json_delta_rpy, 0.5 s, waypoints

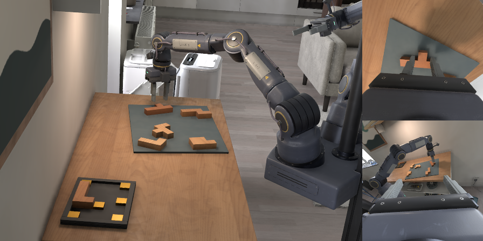R 366 -289 1132, 35 90 -27, 86 -42 -28, 110. L 664 201 870, 0 0 -100, -32 -95 0, 40. Base. Camera -721 1600 1597, 62 -69 -38, -72 -69 7

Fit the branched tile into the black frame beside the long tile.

{"right": {"position": {"x": 0.1, "y": 0.1, "z": 0.0}, "rotation": {"roll": 0.0, "pitch": -0.1, "yaw": 0.0}}, "left": {"position": {"x": 0.1, "y": 1.4, "z": -27.3}, "rotation": {"roll": -0.1, "pitch": 0.6, "yaw": -0.4}}}
